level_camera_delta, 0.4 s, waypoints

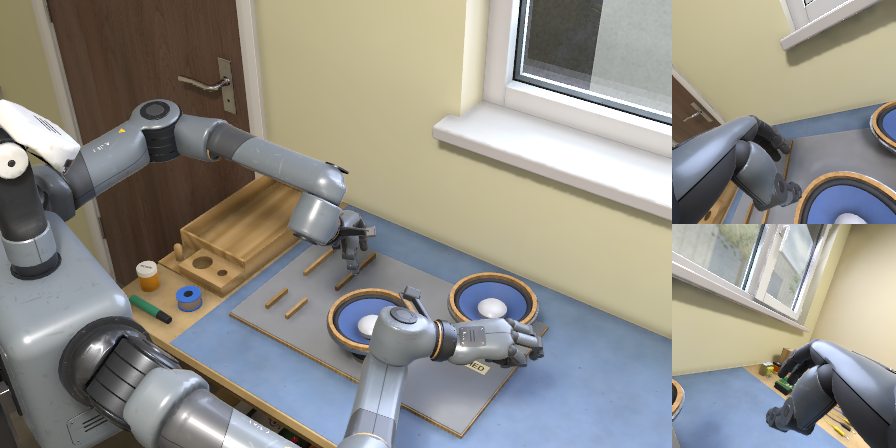R 255 1013 1005, 55 79 27, 83 -51 -21, 44, tips 17 16 124, 26 77 124, 6 77 124, -13 40 67. L 2 1010 1265, 20 97 9, -13 12 -98, 43, tips 17 -17 124, 26 -77 125, 6 -77 125, -13 -40 67. Base. Camera 1193, -2 59 80, 100 4 0

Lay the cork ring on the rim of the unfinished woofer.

R500500500500500500499t500500500i500500500m500500500r500500501 L471472494510499471501t500501500i500499500m500500500r500500500 B500500500
